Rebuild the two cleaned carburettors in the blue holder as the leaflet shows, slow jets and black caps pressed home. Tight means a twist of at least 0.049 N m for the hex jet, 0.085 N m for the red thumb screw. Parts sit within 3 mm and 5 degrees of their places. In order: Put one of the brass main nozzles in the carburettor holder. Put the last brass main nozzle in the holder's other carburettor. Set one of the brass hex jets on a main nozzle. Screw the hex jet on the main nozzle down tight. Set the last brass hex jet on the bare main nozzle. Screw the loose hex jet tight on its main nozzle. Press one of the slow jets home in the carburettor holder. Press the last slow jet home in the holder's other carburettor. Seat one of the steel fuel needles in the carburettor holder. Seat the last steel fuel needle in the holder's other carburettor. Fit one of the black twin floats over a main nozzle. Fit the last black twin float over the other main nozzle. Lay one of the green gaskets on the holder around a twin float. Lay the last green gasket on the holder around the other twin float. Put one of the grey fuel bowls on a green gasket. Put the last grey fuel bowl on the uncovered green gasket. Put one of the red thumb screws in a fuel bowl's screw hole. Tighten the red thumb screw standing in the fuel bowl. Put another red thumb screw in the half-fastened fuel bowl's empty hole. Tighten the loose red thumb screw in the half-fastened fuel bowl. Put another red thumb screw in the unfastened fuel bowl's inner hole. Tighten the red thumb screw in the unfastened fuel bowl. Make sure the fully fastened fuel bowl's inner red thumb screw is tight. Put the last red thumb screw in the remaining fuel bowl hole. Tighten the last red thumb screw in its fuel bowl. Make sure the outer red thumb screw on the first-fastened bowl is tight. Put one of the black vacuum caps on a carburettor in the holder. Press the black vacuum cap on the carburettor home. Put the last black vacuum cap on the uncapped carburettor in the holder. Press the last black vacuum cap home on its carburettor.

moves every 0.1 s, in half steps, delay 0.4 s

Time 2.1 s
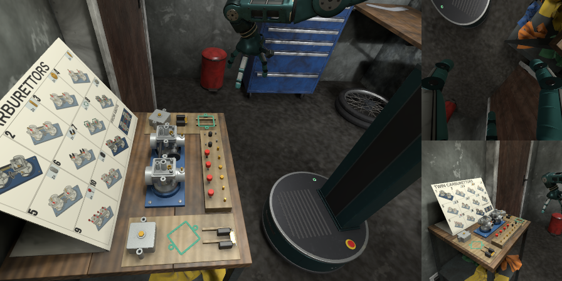C546 R540608449500600500401500484148t500416653i573542653m427542653e581531423

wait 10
R500494500e500494500
R500480500e500480500
R500464500e500466500
R500452500e503460499
R503448499e500454500
R503450499e500454500
R500462500e497450501
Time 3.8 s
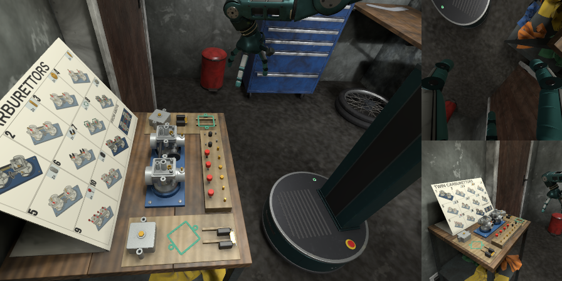C546 R540604449500600500401500484148t500416653i573542653m427542653e581528423

R500480500e497468501
hold
hold
hold
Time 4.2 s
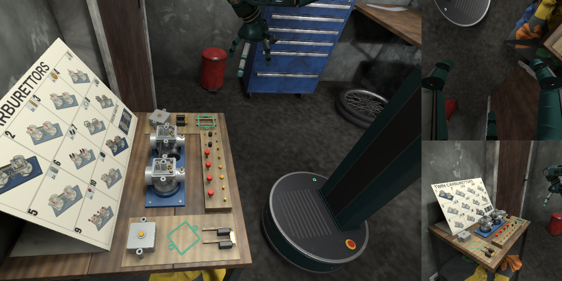C546 R540594449500600500401500484148t500416653i573542653m427542653e582518423

hold
R490508498504512510500t500502500i499499500m501499500
R481518494509528521500t500507500i494497500m506497500
R473528491514548529500t500512500i490494500m510494500
